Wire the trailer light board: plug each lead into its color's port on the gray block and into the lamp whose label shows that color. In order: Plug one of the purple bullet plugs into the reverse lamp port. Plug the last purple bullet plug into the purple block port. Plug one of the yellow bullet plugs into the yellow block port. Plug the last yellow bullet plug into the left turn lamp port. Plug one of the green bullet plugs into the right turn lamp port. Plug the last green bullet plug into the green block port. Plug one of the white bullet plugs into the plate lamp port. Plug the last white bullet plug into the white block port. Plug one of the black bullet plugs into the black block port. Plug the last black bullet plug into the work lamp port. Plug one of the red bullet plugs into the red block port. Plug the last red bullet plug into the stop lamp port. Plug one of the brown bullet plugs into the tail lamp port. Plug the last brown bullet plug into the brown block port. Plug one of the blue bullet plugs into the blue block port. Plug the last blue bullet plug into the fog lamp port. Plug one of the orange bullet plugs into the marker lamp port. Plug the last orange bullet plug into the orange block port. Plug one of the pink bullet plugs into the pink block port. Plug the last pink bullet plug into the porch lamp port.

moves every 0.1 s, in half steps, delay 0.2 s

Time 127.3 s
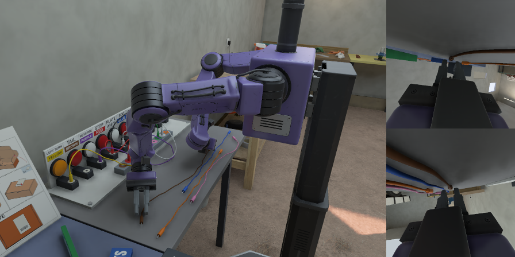C523 R526653558530555578406500535019e524563571 L466653434511555417599500513018e475560427

hold
R500500500500500500482 L500500500500500500482
hold
hold
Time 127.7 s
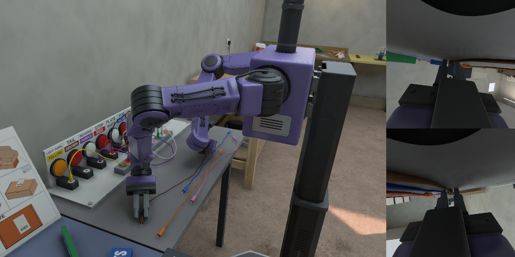C523 R526654558530554578406500535018e524564571 L466655433512555417599500514018e476561427

hold
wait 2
R499490498499500503500 L501492502503500501500
R495478493496504506500e502480516 L500480506507500502500
R485454484489508515500e504460528 L499460513517498506500
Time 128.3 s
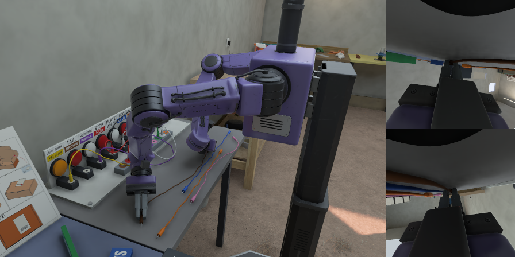C523 R526654558530554578406500535010e524563571 L466654433512554417599500514008e476560427

R475436475481514522500e509444539 L495442521527496509500
R455416462475518529500 L485424534535492512500
R440410450472522532500 L476414544538492511500e520442430
R424410441472522532500 L463414553541492512500
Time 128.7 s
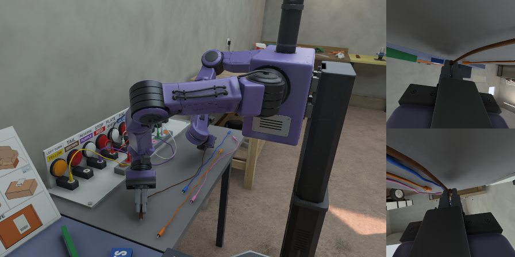C523 R523647556528563573409494540010e525555577 L465648436510564424599502515008e477552418

R413416437472522532500e510450515 L451418557541492512500
R406424435472522534500e508462510 L442426561541492512500
R401432433471522535500e507472508 L436434563541492512500
R399440434471522535500e502484499 L433442565542492514500
